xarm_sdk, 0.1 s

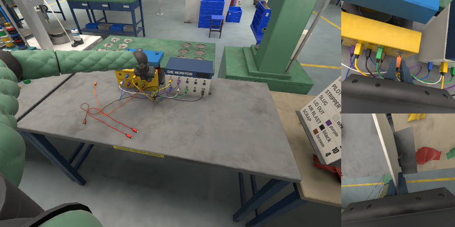R 775 -478 379, -3 20 -98, 13 -97 -20, 4. L 902 441 113, 50 7 -87, 13 -99 0, 12. Base. Head 19 45. Camera 142 26 669, 67 24 -71, 33 -94 0
right.set_servo_cartesian([775.2, -478.3, 379.2, -168.2, 0.1, 7.6])
right.set_gripper_position(30)
left.set_servo_cartesian([902.4, 440.6, 113.5, 179.9, -30.0, 7.7])
left.set_gripper_position(92)
base.move(0.0, 0.0, 0.0)
head.move(19.5, 44.5)

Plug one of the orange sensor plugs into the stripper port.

right.set_servo_cartesian([774.8, -478.1, 382.4, -167.8, 0.1, 7.6])
right.set_gripper_position(0)
left.set_servo_cartesian([912.9, 442.0, 114.6, 179.8, -30.2, 7.7])
left.set_gripper_position(0)
